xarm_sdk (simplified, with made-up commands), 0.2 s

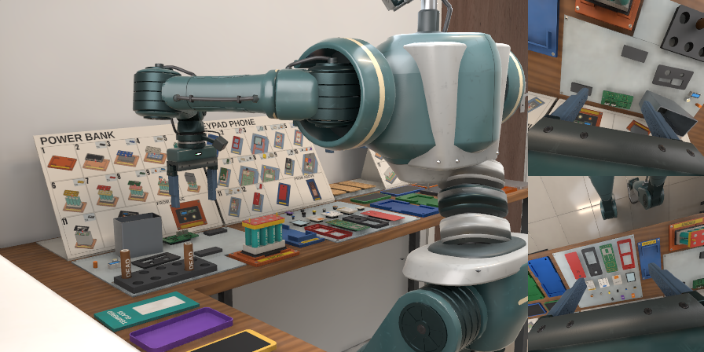R 347 -140 217, 0 0 -100, 0 100 0, 110. L 526 185 109, -1 0 -100, -4 100 0, 94. Base. Camera -625 949 402, 75 -64 -17, -65 -76 -2
right.set_servo_cartesian([346.9, -140.2, 216.8, 180.0, 0.0, -180.0])
right.set_gripper_position(850)
left.set_servo_cartesian([526.5, 185.2, 108.8, -179.7, -0.3, -177.6])
left.set_gripper_position(728)
base.move(0.0, 0.0, 0.0)

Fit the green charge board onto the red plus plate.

right.set_servo_cartesian([346.9, -140.0, 216.7, 180.0, 0.0, -180.0])
left.set_servo_cartesian([562.7, 196.8, 106.3, -180.1, 0.0, -177.3])
base.move(0.1, 0.0, 0.0)
